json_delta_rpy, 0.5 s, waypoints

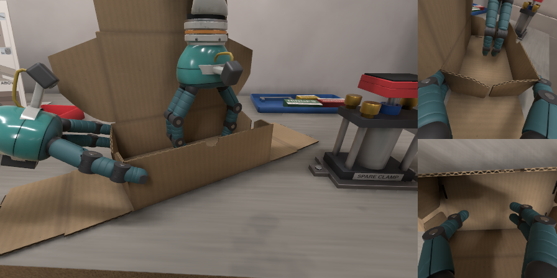R 484 -152 45, 0 0 -100, -13 99 0, 74, tips 0 -43 147, 12 47 148, -12 49 148. L 476 -24 47, 4 -90 -44, -99 -10 13, 126, tips 0 84 140, 12 -70 147, -12 -71 146. Base. Head -22 27. Camera 190 -35 199, 83 -34 -45, -38 -92 0

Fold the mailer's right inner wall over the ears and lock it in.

{"right": {"position": {"x": 9.4, "y": -57.8, "z": 66.1}, "rotation": {"roll": 2.4, "pitch": 0.6, "yaw": -0.5}, "grip": 0.46, "thumb": {"thumb_x": 0.0, "thumb_y": 2.9, "thumb_z": -9.2}, "index": {"index_x": 0.0, "index_y": -15.3, "index_z": -17.1}, "middle": {"middle_x": 0.0, "middle_y": -12.8, "middle_z": -12.4}}, "left": {"position": {"x": -2.4, "y": 3.3, "z": -5.6}, "rotation": {"roll": 0.3, "pitch": 1.4, "yaw": -0.1}, "grip": 0.97, "thumb": {"thumb_x": 0.0, "thumb_y": -19.0, "thumb_z": 8.0}, "index": {"index_x": 0.0, "index_y": 17.2, "index_z": 5.2}, "middle": {"middle_x": 0.0, "middle_y": 26.0, "middle_z": 5.0}}, "base": {"forward": -0.1, "left": 0.0, "turn_left": 0.0}}
